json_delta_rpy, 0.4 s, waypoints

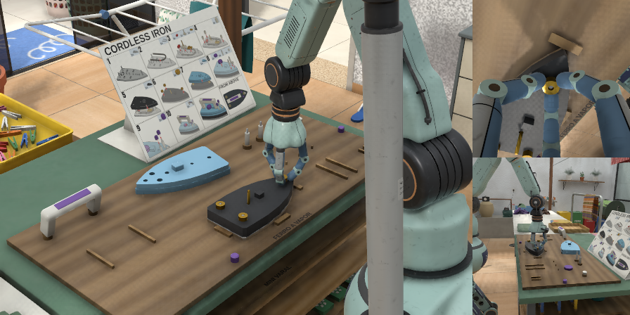R 356 -113 62, 0 0 -100, -100 8 0, 15, tips 0 -16 146, 13 8 146, -13 8 145. Base. Camera -476 990 912, 57 -65 -50, -75 -66 0

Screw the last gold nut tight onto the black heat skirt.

{"arm": {"position": {"x": -0.3, "y": 0.5, "z": 0.5}, "rotation": {"roll": -0.2, "pitch": -0.1, "yaw": -0.8}, "grip": 0.15, "thumb": {"thumb_x": 0.0, "thumb_y": -2.4, "thumb_z": -0.1}, "index": {"index_x": 2.1, "index_y": 1.5, "index_z": 0.0}, "middle": {"middle_x": -2.6, "middle_y": 1.6, "middle_z": 0.1}}}
